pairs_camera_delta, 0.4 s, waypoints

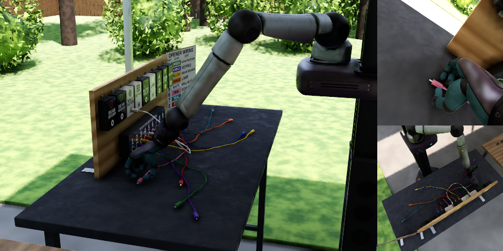R -156 177 1531, -4 99 14, -97 -7 23, 11, tips 18 29 106, 18 65 108, 6 44 74, -10 41 66, -21 39 60. Base. Camera 645, 0 -95 -31

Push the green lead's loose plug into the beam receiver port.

position x=+0 y=+13 z=+4 rotation rx=+0.0 ry=-0.2 rz=+0.1 grip=+1 thumb thumb_x=+0 thumb_y=+0 thumb_z=+0 index index_x=+0 index_y=+0 index_z=+0 middle middle_x=+0 middle_y=+0 middle_z=+0 ring ring_x=+0 ring_y=+0 ring_z=+0 little little_x=+0 little_y=+0 little_z=+0 | base forward=+0 left=+0 turn_left=+0.0
